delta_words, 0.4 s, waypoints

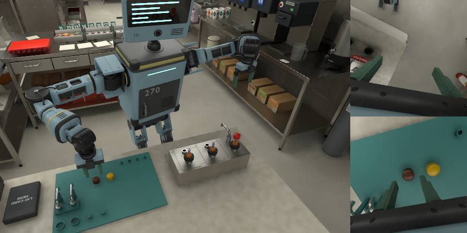R -352 836 675, 0 100 0, 94 0 34, 48. L 384 610 1130, 0 100 0, 84 0 54, 110. Base. Camera 906, 1 60 80, 100 -2 0

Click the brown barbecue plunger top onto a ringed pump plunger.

R left 1 down 5 tipaway 0 L right 0 B500500500
